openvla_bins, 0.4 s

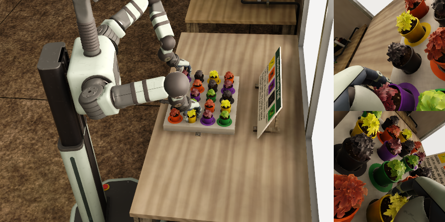R 105 26 1995, 8 76 65, 64 -54 55, 39, tips 13 13 104, 17 65 106, 3 65 105, -11 60 102. L 86 -171 2221, 8 76 65, -73 49 -48, 39, tips 13 -12 105, 18 -65 105, 3 -64 105, -11 -58 102. Base. Camera 1370, -8 -76 -65

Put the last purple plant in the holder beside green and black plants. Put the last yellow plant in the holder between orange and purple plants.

128 128 128 128 128 128 145 128 124 128 128 131 128 128 131 128 128 132 128 128 128 128 128 128 128 146 128 132 128 128 124 128 128 125 128 128 124 128 128 128 128
